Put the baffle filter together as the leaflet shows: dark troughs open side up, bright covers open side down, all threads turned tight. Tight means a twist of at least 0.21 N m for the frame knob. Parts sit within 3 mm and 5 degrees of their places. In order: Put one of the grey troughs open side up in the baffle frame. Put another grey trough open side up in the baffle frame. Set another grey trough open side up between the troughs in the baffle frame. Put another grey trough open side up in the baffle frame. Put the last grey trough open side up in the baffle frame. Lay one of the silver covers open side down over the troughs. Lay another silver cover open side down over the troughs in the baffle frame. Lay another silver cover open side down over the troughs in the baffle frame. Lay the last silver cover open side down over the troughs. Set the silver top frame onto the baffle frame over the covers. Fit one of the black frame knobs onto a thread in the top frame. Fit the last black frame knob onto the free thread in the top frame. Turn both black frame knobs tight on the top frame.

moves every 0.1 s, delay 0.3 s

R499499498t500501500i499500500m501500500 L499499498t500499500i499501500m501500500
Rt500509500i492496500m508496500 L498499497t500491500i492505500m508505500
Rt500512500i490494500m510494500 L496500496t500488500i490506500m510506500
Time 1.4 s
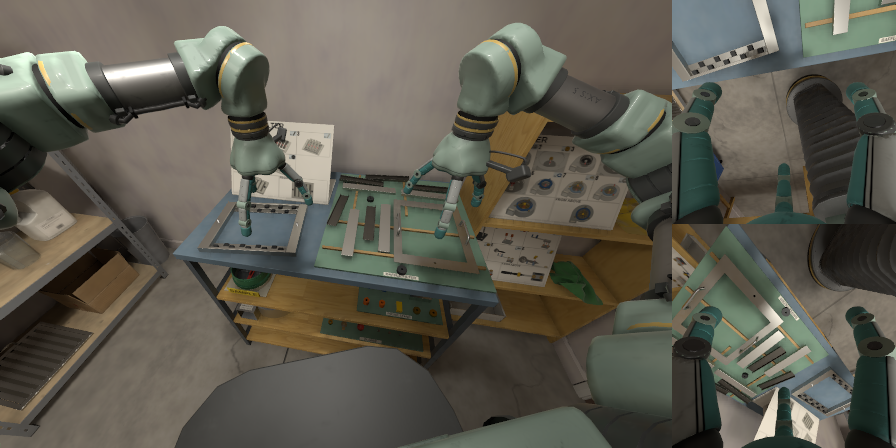C543 R554573342500600500402500482142t500418647i571541647m429541647e612536309 L464574345500600500598500518142t500582647i571459647m429459647e409520301

R499498499t500511500i491494500m509494500 L490503491500501500500t500489500i490505500m510506500
Rt500507499i491495499m509495499 L482508484t500492500i490505500m509505500
Rt500506500i491495500m509495500 L470513474500502500500t500494500i490505500m510506500
Rt500505500i491495500m509495500 L459518466500503500500t500495500i491506500m510505500
Rt500506500i490494500m510494500 L451521460500504500500t500495500i491506500m509505500
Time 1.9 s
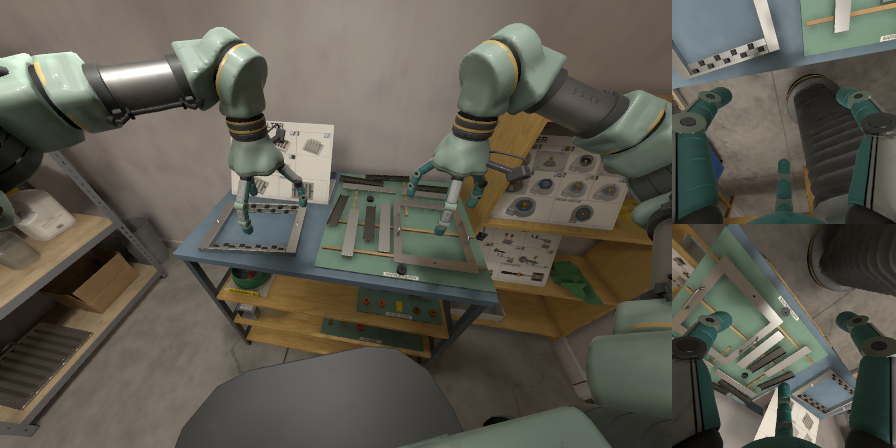C543 R554573342500600500402500482124t500430647i561535647m439535647e612536309 L463574343500600500598500518124t500570647i561465647m439465647e407520300

Rt500507500i490494500m510494500 L447524456500504500500t500493500i490506500m510506500
Rt500508500i490494500m510494500 L447524455500504500500t500492500i490506500m510506500
Rt500508500i490494500m510494500 L447525454500504500500t500491500i490506500m510506500
Rt500508500i490494500m510494500 L447524454500504500500t500492500i490506500m510506500
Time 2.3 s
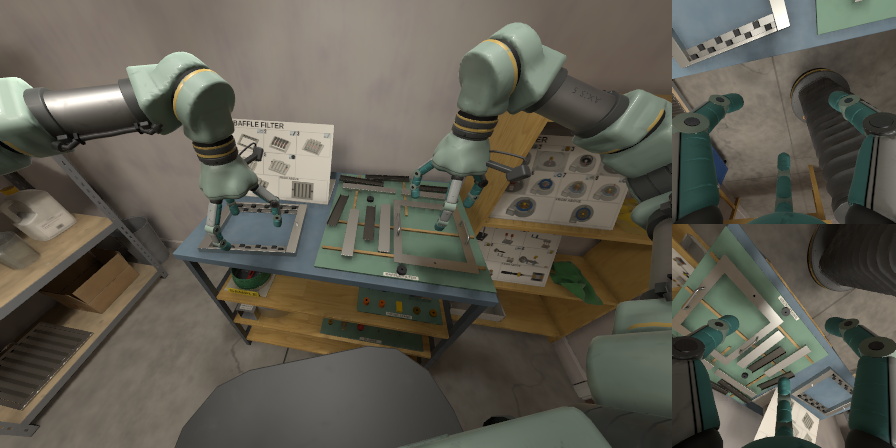C543 R554573342500600500402500482102t500437647i550529647m450529647e612536309 L450580333500600500599500514102t500563647i549472647m451471647e392524292

Rt500508500i490494500m510494500 L447525455500504500500t500492500i489506500m510506500
Rt500509500i489494500m511494500 L447525455499504500500t500491500i489506500m511506500
Rt500512500i489494500m511494500 L446525455499504500500t500489500i489506500m511506500
Rt500512500i489494500m511494500 L448524455499504500500t500488500i495503500m510506500
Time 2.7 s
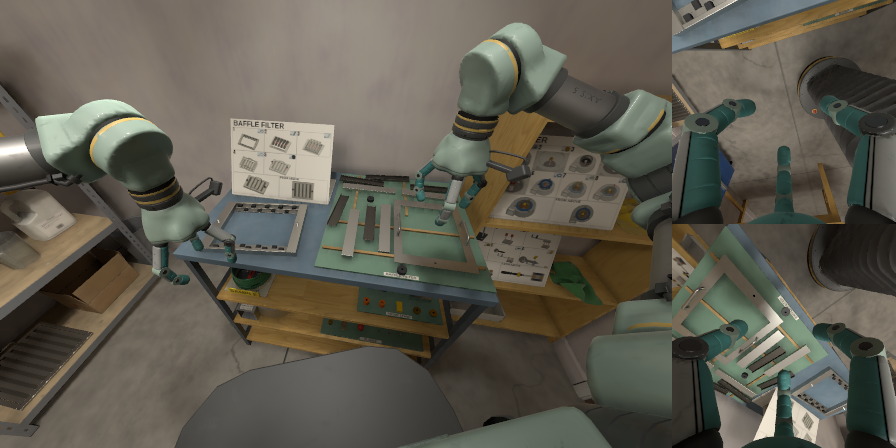C543 R554573342500600500402500482077t500447647i537522647m463522647e612536309 L431590317500600501600500509076t500552647i537479647m463478647e374531276

Rt500512500i489493500m511493500 L450523457500503500500t500487500i495503500m505503500
Rt500512500i495497500m505497500 L456520462500503500500t500487500i496502500m503502500
Rt500513500i495497500m505497500 L464516469t500496499i493504498m506504498
Rt500513500i496498500m504498500 L476510479500502501500t500487495i481511491m518511491
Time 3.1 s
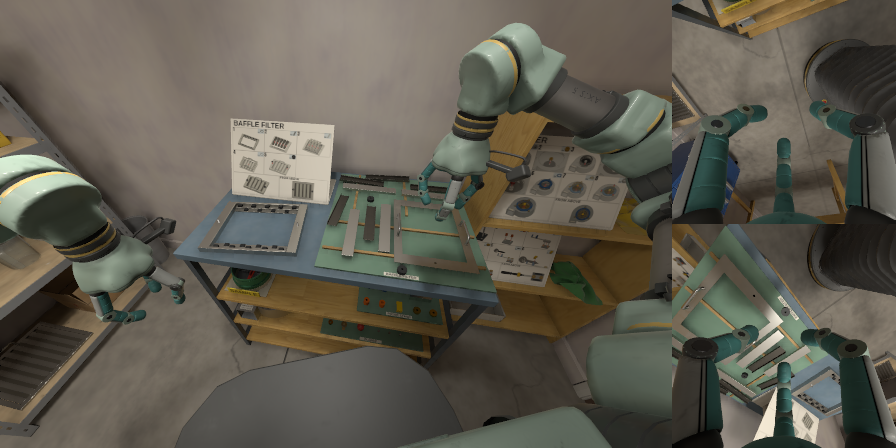C543 R554573342500600500402500482048t500461647i525514647m475514647e612536310 L412599302500600500600500504049t500539647i526485647m475486647e360539254

Rt500504498i492496497m508496497 L487505488t500495498i495503498m504503498
Rt500512494i481489489m519489489 L495502494t500489497i491505496m509505496
Rt500504499i495497498m505497498 Lt500503503i510494505m490494505
Rt500510497i491495495m509495495 L500499499i509495504m491494504
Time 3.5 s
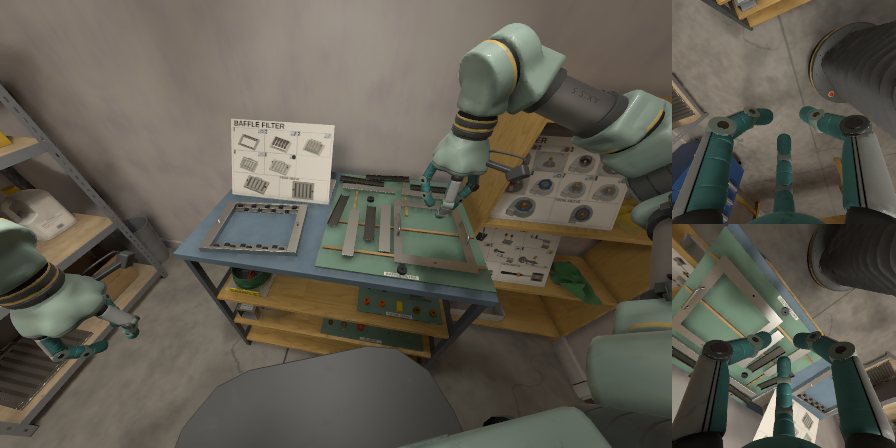C543 R554573342500600500402500482029t500475647i518510647m482510647e613536310 L399605291501600501600499502034t500529646i520489646m481489646e355546234

Rt500513494i486493491m514493491
Rt500497502i505503503m495503503
Rt500492504i510507505m490507505 Li502499500
Rt500493504
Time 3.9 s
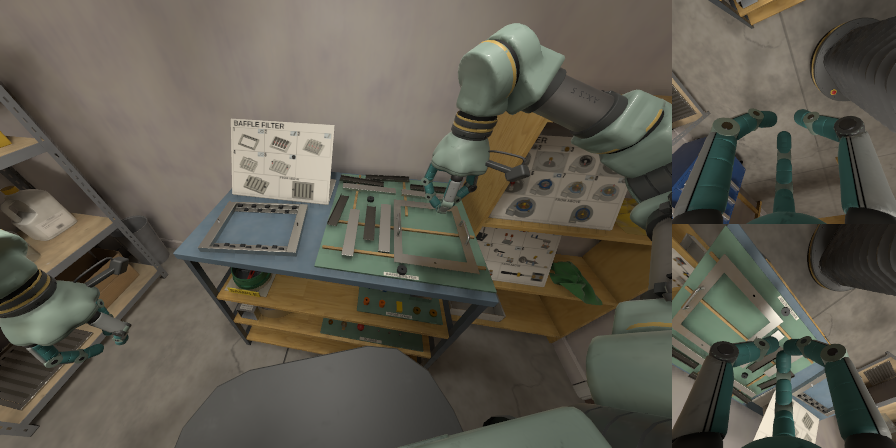C543 R554573342500600500402500482004t500486644i507504642m493504642e612536310 L396606289500600500600500501027t500523646i518490646m482490646e354547232

L501498499
R501498498
L501497498
hold
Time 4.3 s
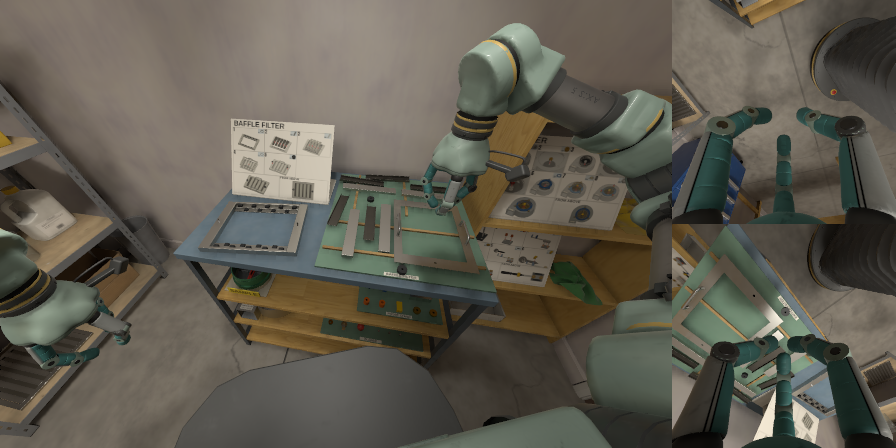C543 R554573342500600500402500482016t500483646i513507645m487507645e612536310 L396606289500600500600500501034t500525647i521488646m479488647e354547232

hold
hold
R501499499 B501500501
B504499508
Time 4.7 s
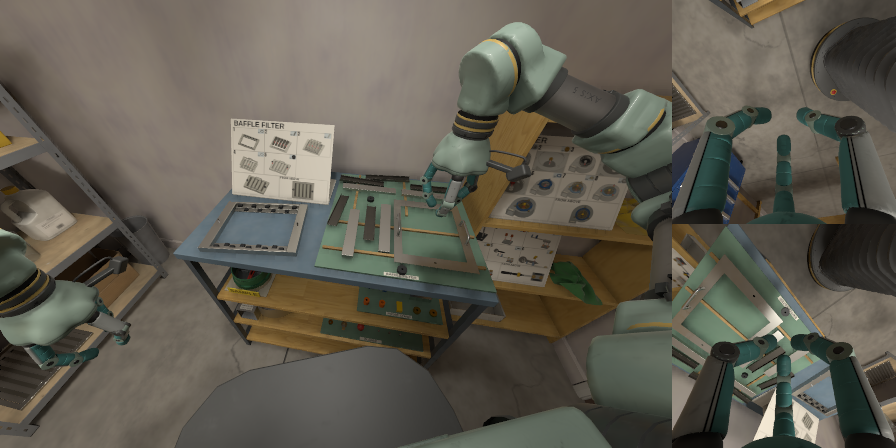C543 R554573342500600500402500482020t500482646i515509646m485509646e612536310 L397606289500600500600500501034t500525647i522488646m479488647e354547232

B510498520
B517496535
L500500502 B524495547
B529494558
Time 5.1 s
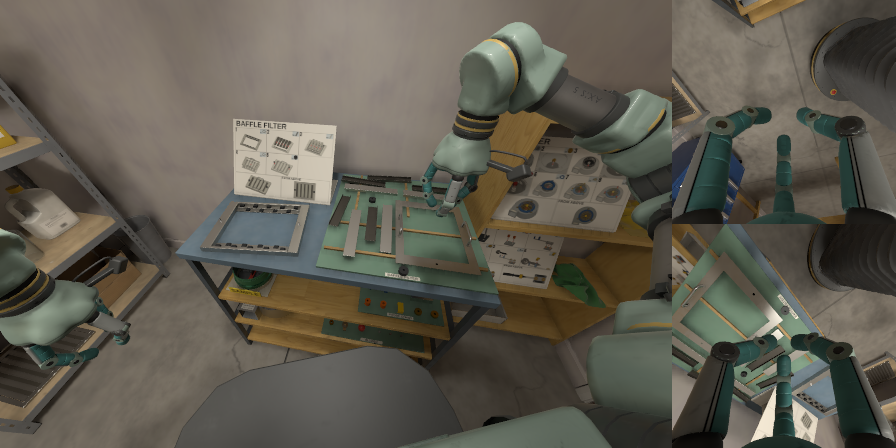C543 R554572342500600500402500482020t500482646i515509646m485509646e613536309 L396606289500600501600500501034t500525647i522488646m479488647e354547234

B534493566
B537493572
B538493574
B538493575
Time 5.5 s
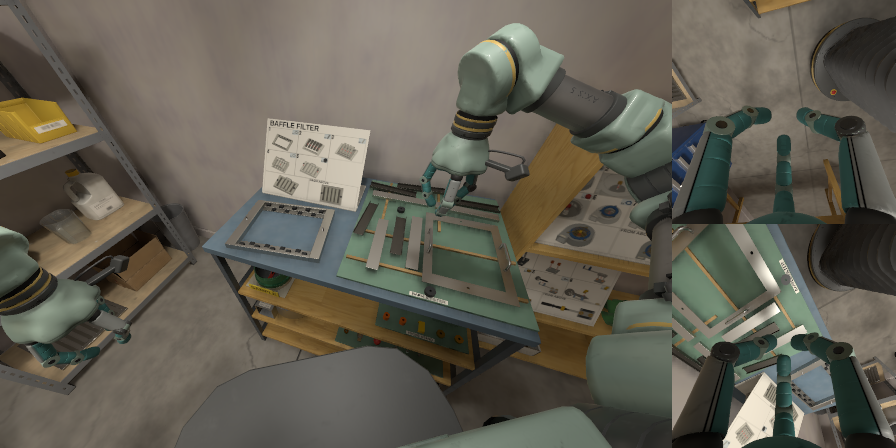C543 R554573343500600500402500482020t500482646i515509646m485509646e614536306 L396606290500600500600500501034t500525647i522488646m479488647e354547235

B537494573
B534494568
B530494560
B525495551
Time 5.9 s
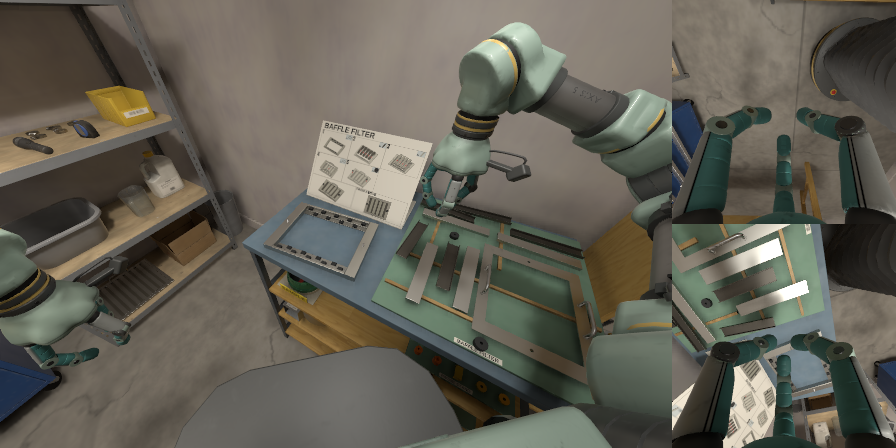C543 R554573342500600500402500482020t500482646i515509646m485509646e612536309 L396606289500600500600500501034t500525647i522488646m479488647e354547232

B520496539
B513497526
B506498512
hold
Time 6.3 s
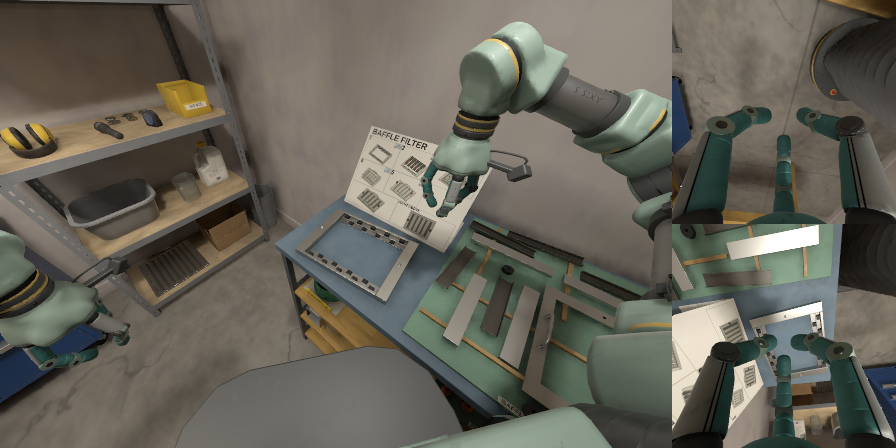C543 R554573342500600499402500482020t500482646i515509646m485509646e614536306 L397606288500600500600500501034t500525647i522488646m479488647e354547232

hold
hold
hold
hold
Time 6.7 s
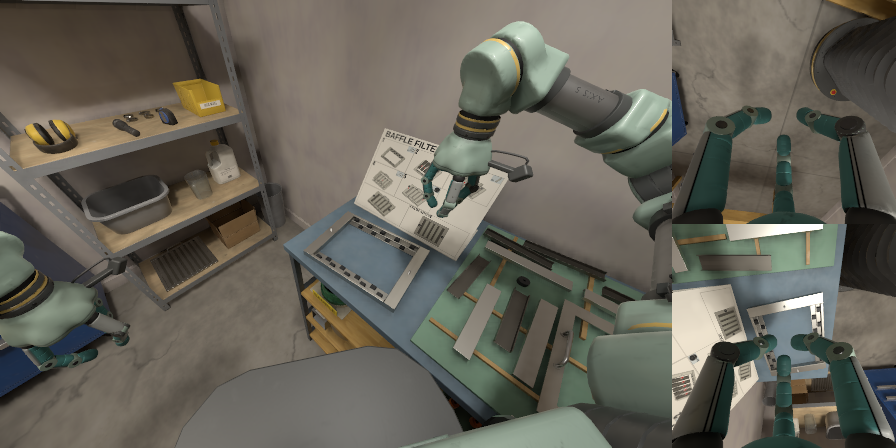C543 R555573341500600500402500482020t500482646i515509646m484509646e613536309 L397606288500600500600500501034t500525647i522488646m479488647e354547231

R501500500500499500500
R504502498500496500500
R509506497501490500500
R514512497501483500500
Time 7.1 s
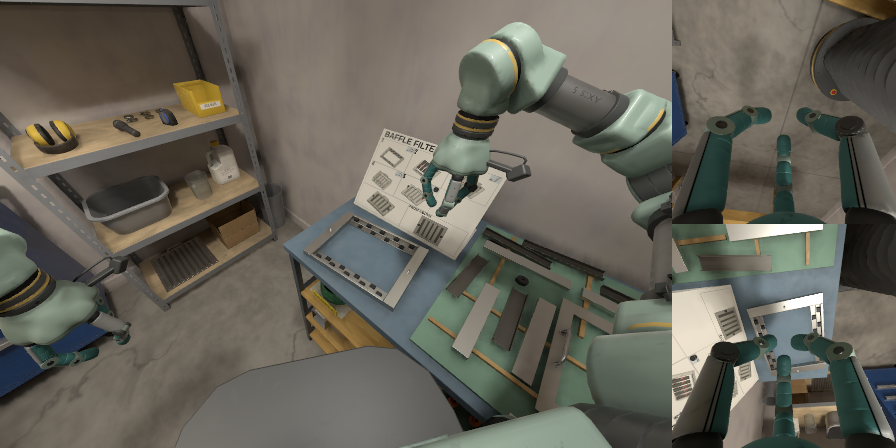C543 R554573342500600500402500482020t500482646i515509646m484509646e613536310 L397606289500600500600500501034t500525647i522488646m479488647e354547232

R522520498501474501500
R528527498500466501500
R532532498500459501500
R534534498501456501500
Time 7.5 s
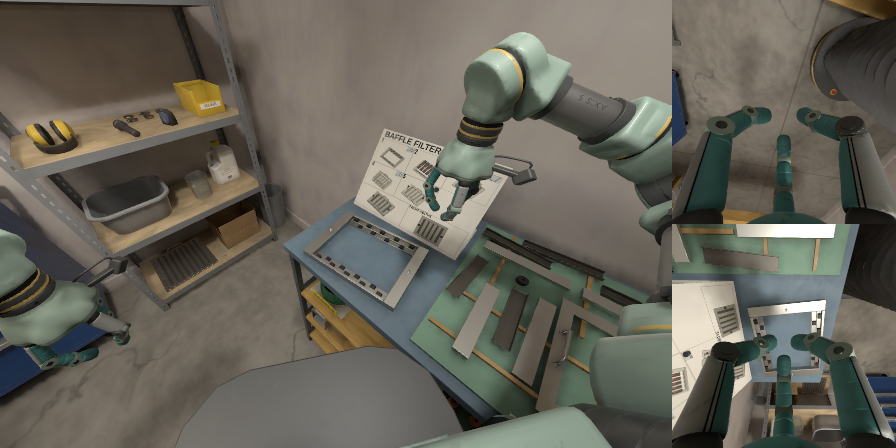C543 R558576342500600501405500468020t500482646i515509646m484509646e615537308 L397606289500600500600500501034t500525647i522488646m479488647e354547232

R535535497501455501500
R535535497501455501500
R535535497501455501500
R535535497500455501500
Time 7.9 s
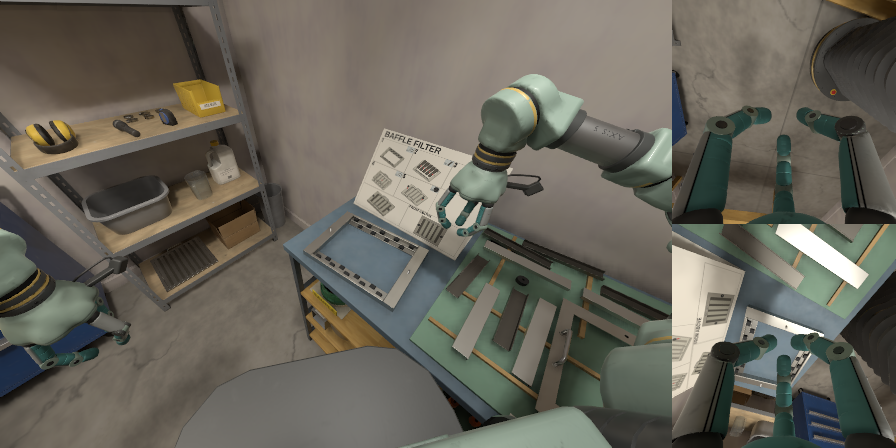C543 R569588342498600500432499426020t500482646i515509646m485509646e623543300 L396606289500600500600500501034t500525647i522488646m479488647e354547232

R535535498500454501500
R535534498500454501500
R534534498500456501500
R533532497500458501500
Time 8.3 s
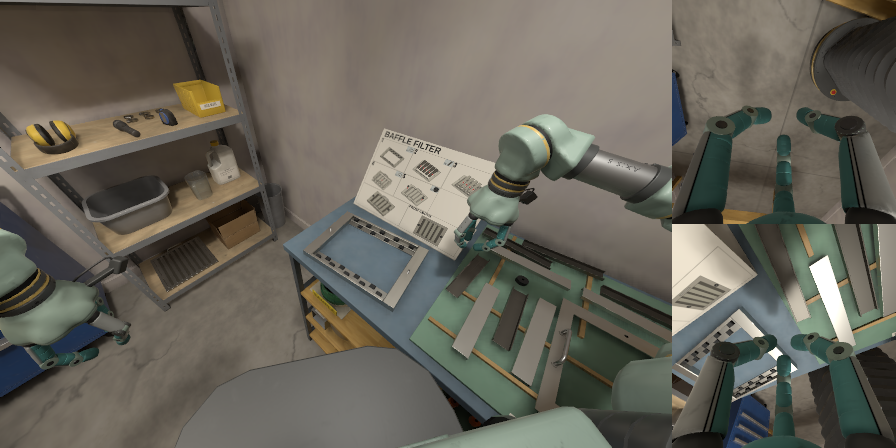C543 R581601341497600499482498402020t500482646i515509646m485509646e630548291 L396606289500600500600500501034t500525647i522488646m479488647e354547232

R529528498500462501500
R525524498500467501500
R518520498500475501500
R513517498500482500500
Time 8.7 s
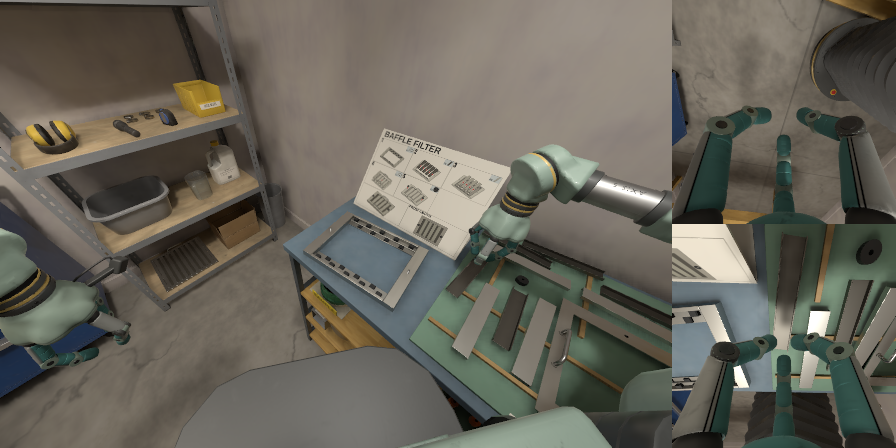C543 R592612341496600497530498405020t500482646i515509646m485509646e634552284 L396606289500600500600500501034t500525647i522488646m479488647e354547232

R508515498501489500500
R504514499501494500500
R502511498500497500500
R500507499
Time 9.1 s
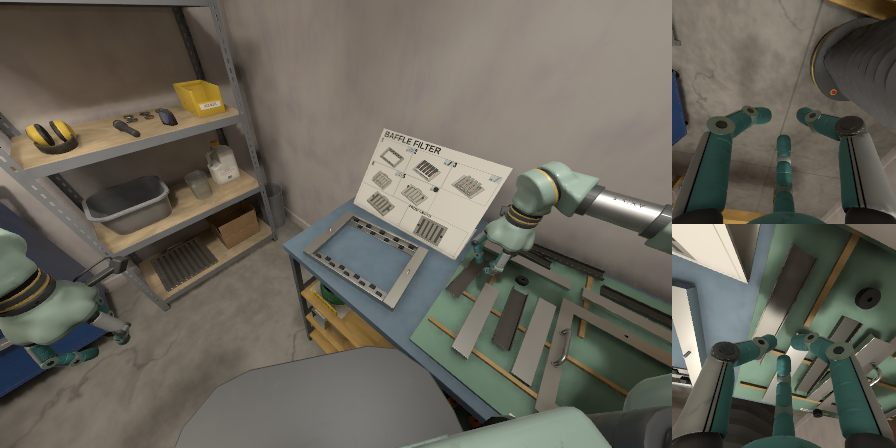C543 R600621340496600495562498421020t500482646i515509646m485509646e635554281 L396606289500600500600500501034t500525647i522488646m479488647e354547232

hold
hold
hold
R500499498
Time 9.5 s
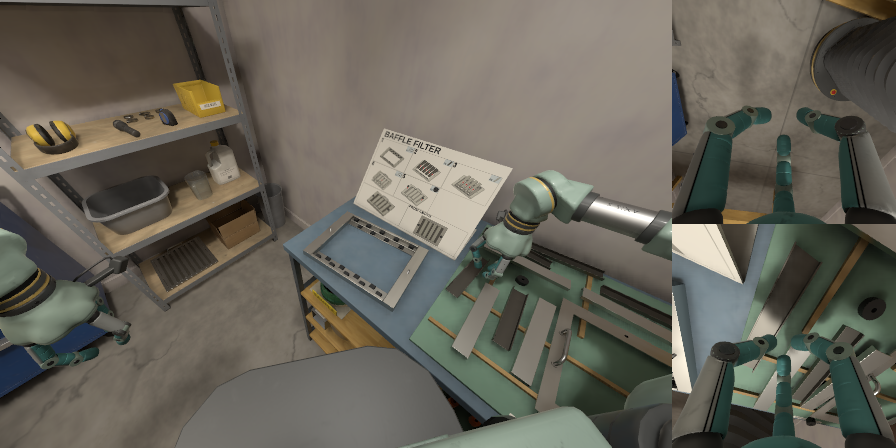C543 R601625340497600495565499424020t500482646i515509646m485509646e635555281 L396606289500600500600500501034t500525647i522488646m479488647e354547232

hold
R500499498
R499499498
hold
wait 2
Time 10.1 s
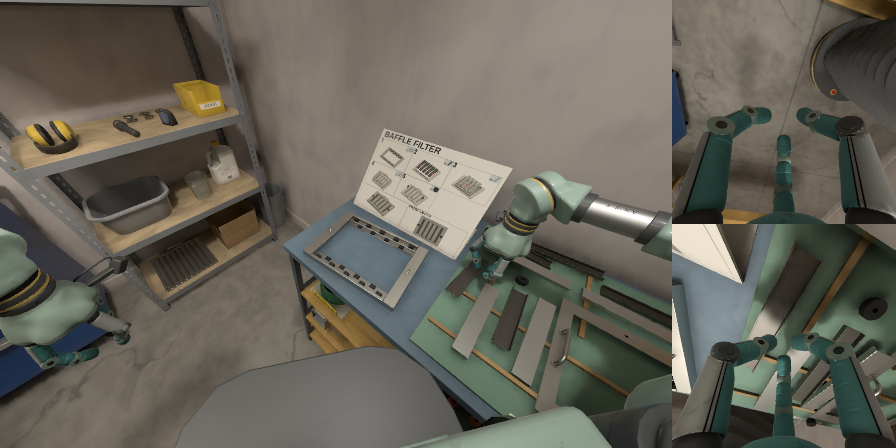C543 R601625340497600495565498424020t500482646i515509646m485509646e635555281 L396606289500600500600500501034t500525647i522488646m479488647e354547232

R499505500501500500500
R498513500
R497519500501500500500
R497520500
R498518500
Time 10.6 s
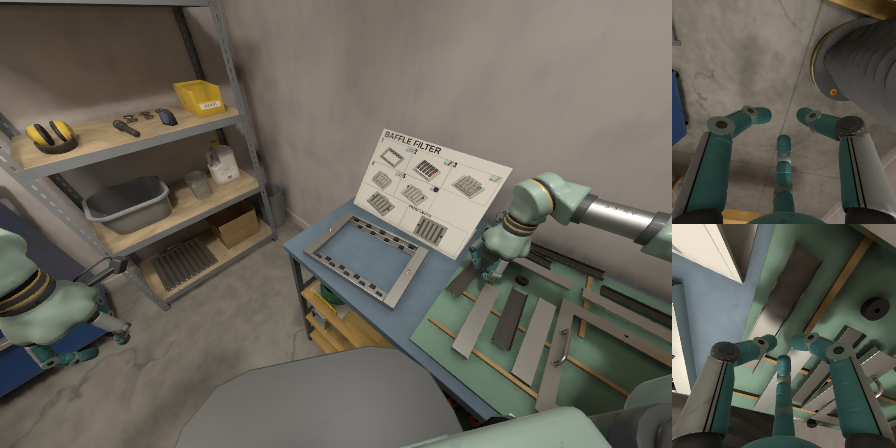C543 R600627340497600496565499424020t500482646i515509646m485509646e635555281 L396606289500600500600500501034t500525647i522488646m479488647e354547232

R499514499
R499508499
hold
R500503498500500500500
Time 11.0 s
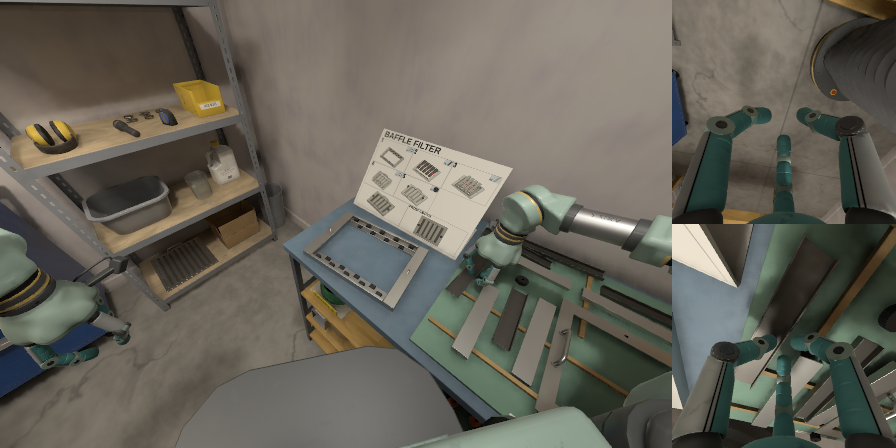C543 R600633340497600496565499424020t500482646i515509646m485509646e634557282 L396606289500600500600500501034t500525647i522488646m479488647e354547232

Rt500498501
R501502497t500497502
Rt500500502i497499501m503499501
Rt500502501i496498500m504498500
Rt500503501
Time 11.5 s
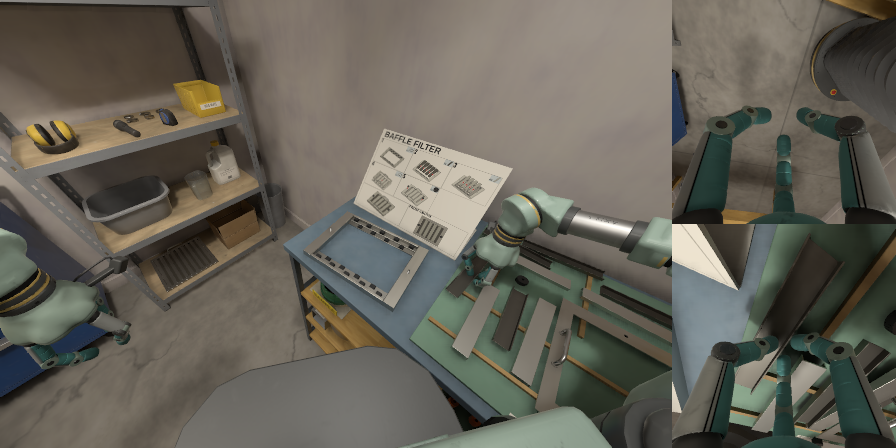C543 R599635341496600497565500424018t500484645i515509646m485509646e634557283 L396606289500600500600500501034t500525647i522488646m479488647e354547233

Rt500504501i495497500m505497500
Rt500504501
Rt500504500i495497500m499500500
Rt500505500i494496499
Rt500505500i494496499
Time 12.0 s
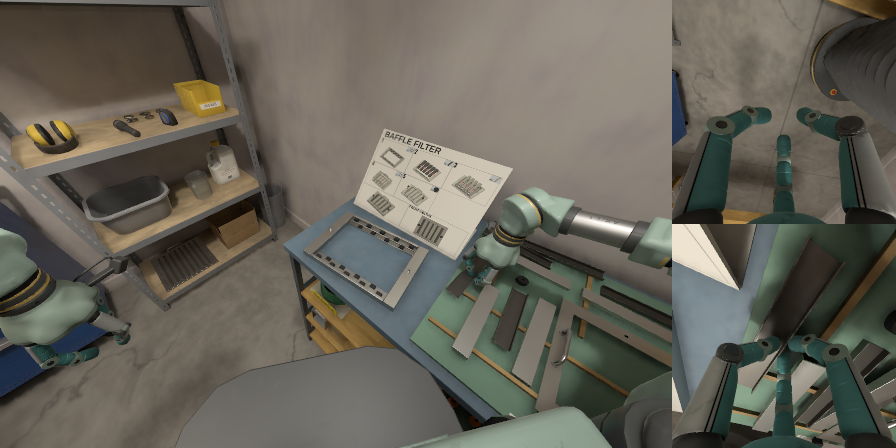C543 R599635341496600498565501424012t500487646i512507647m488507647e635557283 L397606289500600500600500501034t500525647i522488646m479488647e354547233

Rt500504498i492494495m507495496
Rt500515490i478486483m523487485
Rt500525481i468479468m533481472
Rt500528479i467478465m533480469
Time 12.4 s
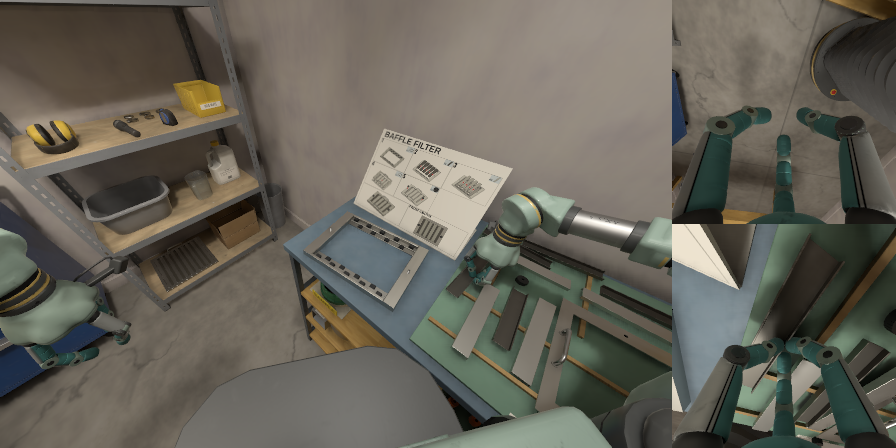C543 R599634341496600498565501424006t500491647i508506648m488507647e635557283 L397606289500600500600500501034t500525647i522488646m479488647e354547233

R501501498
R501496498i468479466
R501489498m531481470
R498475498
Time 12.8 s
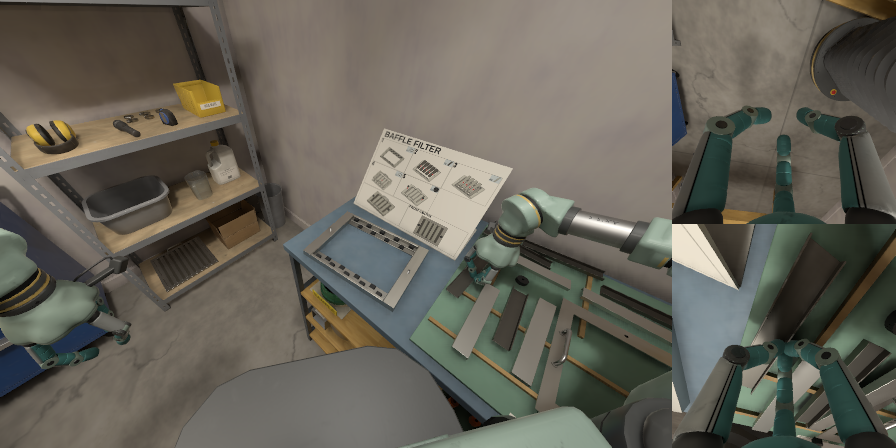C543 R599635341496600497565500424000t500493645i504505645m494505644e635557283 L396606289500600500600500501034t500525647i522488646m479488647e354547233

R493464497
R480462494501499500500e499489503
R466468492501498500500e495490511 Le501497502
R448480493500497499500
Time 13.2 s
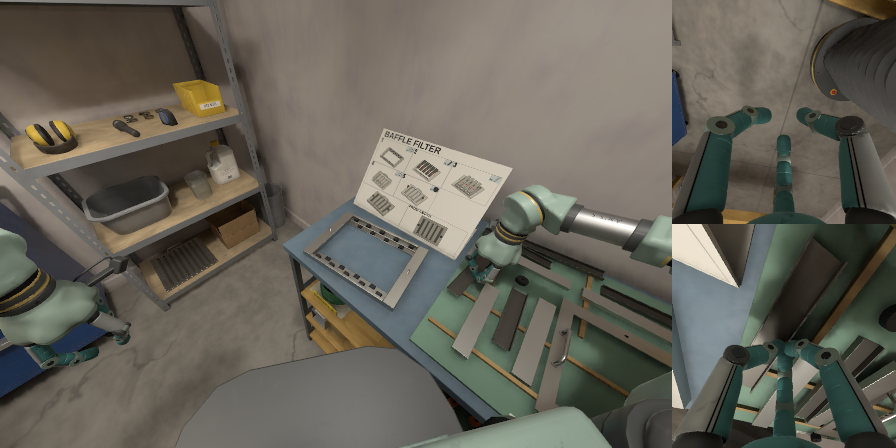C543 R599632340496600496565499424000t500493645i504505645m494505644e634557282 L396606289500600500600500501034t500525647i522488646m479488647e354547232

R435491497500496499500
R425496504500496499500
R422498511501496500500
R422499518501496500500
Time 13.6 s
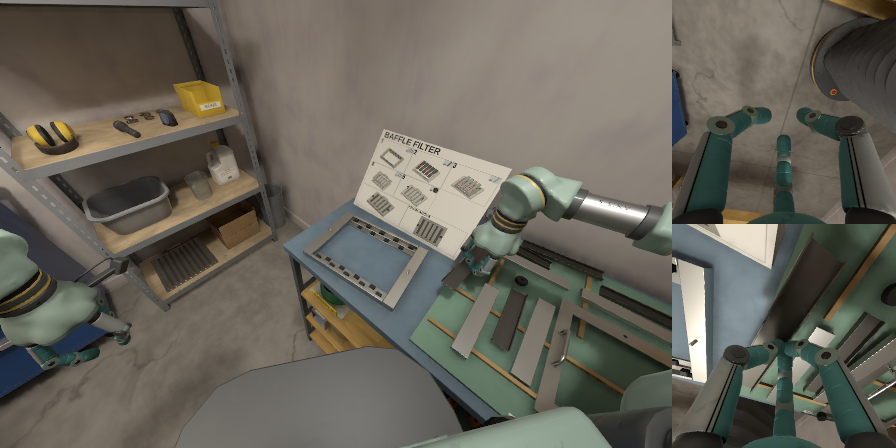C543 R589621338497600497566500425000t500493645i504505645m494505644e633553285 L396606289500600500600500501034t500525647i522488646m479488647e354546233

R424498525501495500500
R427499531501495500500
R429498537501495500500
R432499541501496500500
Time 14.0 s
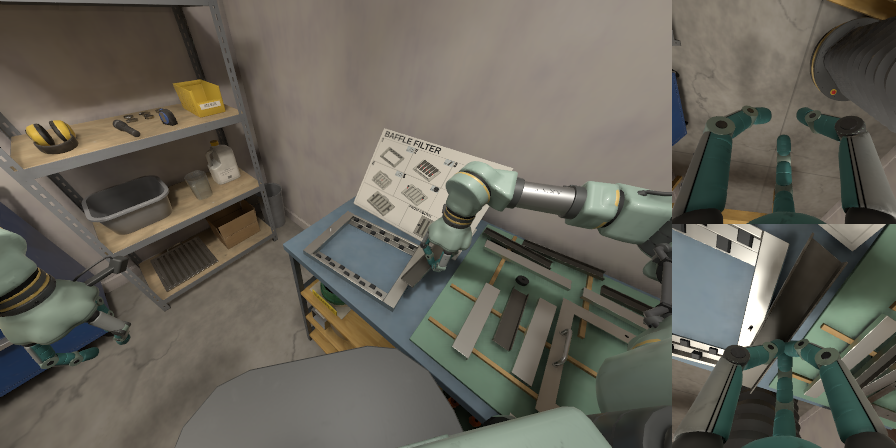C543 R562620342498600498570500429000t500493645i504505645m494505644e621553304 L396606289500600500600500501034t500525647i522488646m479488647e354546232

R434498544501496500500
R439499545501496500500
R444499545502495500500
R453500541502496500500
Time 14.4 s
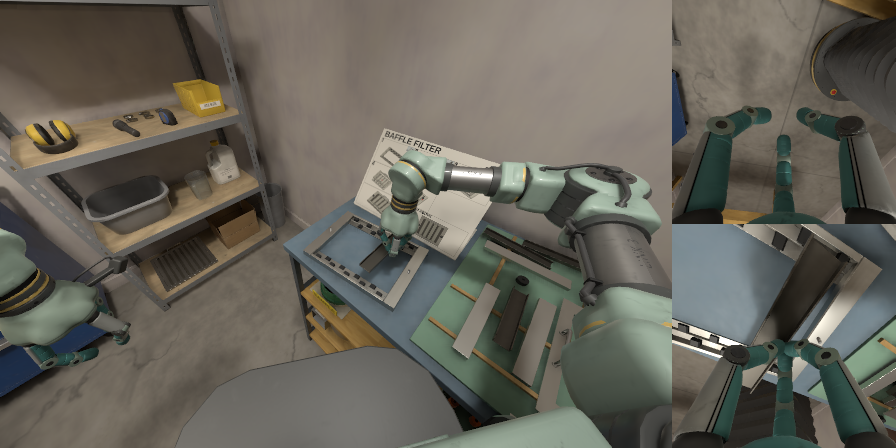C543 R536620355499600498574499433000t500493645i504505645m494505644e598553322 L397606289500600500600500501034t500525647i522488646m479488647e354546232

R462502535502497500500
R474509526501498500500
R483516517501498500500
R492521509
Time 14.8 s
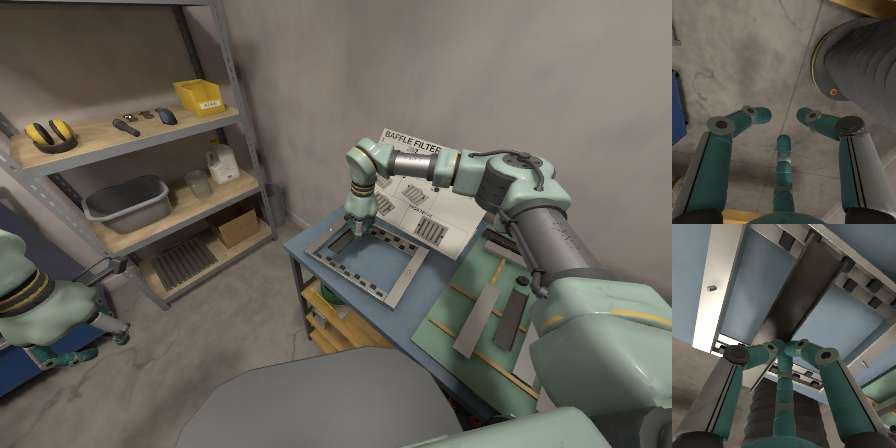C543 R515620371500600498578499437000t500493645i504505645m494505644e573553332 L397606289500600500600500501034t500525647i522488646m479488647e355546232

R497521504
R500517501
R501512500
R501507499
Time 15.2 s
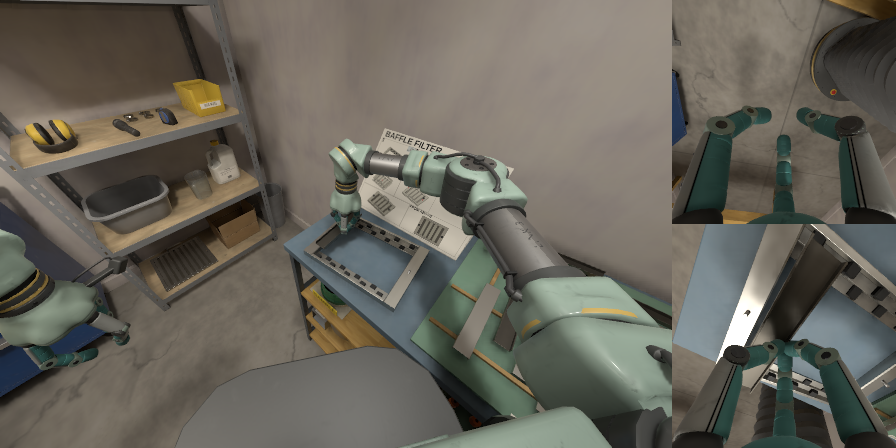C543 R507626379500600499579499439000t500493645i504505645m494505644e560557334 L397606289500600500600500501034t500525647i522488646m479488647e355546232

R501505499
R501505498
R501504499
R502503499
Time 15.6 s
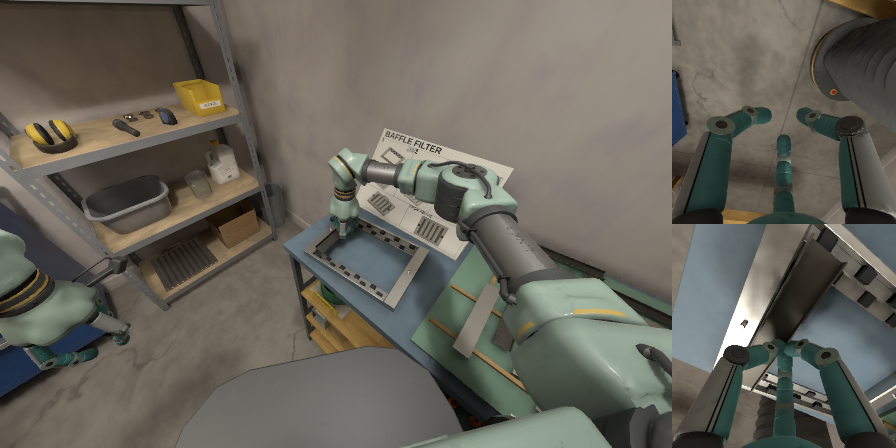C543 R506631380500600499579499439000t500493645i504505645m494505644e559560334 L397606289500600500600500501034t500525647i522488646m479488647e355546232

hold
hold
hold
hold
